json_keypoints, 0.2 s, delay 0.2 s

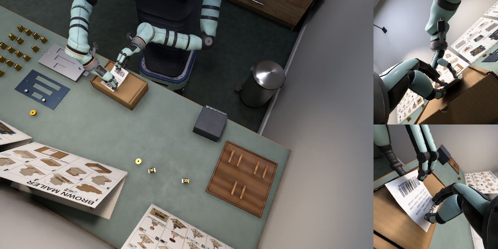R 683 -54 77, 1 1 -100, 28 96 1, 33, tips 12 16 104, 17 62 105, 3 61 105. L 603 -32 105, 73 -20 -65, -65 11 -75, 30, tips 11 -17 104, 17 -59 105, 4 -59 105. Base. Camera 1119 352 1022, -35 -3 -93, -28 96 8
{"right": {"points": [681.4, -54.7, 197.3, 675.2, -79.5, 77.1, 690.1, -28.6, 77.6], "thumb": [12.3, 16.0, 104.4], "index": [17.4, 62.1, 105.2], "middle": [3.2, 61.2, 105.2]}, "left": {"points": [515.6, -7.7, 183.2, 587.0, -29.6, 86.1, 619.1, -34.9, 123.5], "thumb": [10.7, -16.8, 103.8], "index": [17.5, -59.0, 105.1], "middle": [3.5, -58.7, 104.9]}, "base": [0.0, 0.0, 0.000]}

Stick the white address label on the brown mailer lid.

{"right": {"points": [682.5, -55.6, 185.4, 674.1, -83.7, 65.3, 691.0, -26.4, 65.5], "thumb": [15.5, 13.3, 104.7], "index": [17.4, 62.2, 105.2], "middle": [3.2, 69.8, 107.2]}, "left": {"points": [499.3, -3.2, 188.2, 563.6, -23.1, 86.1, 596.5, -28.9, 118.7], "thumb": [12.3, -19.4, 104.1], "index": [17.4, -59.1, 105.1], "middle": [3.6, -58.9, 104.9]}}
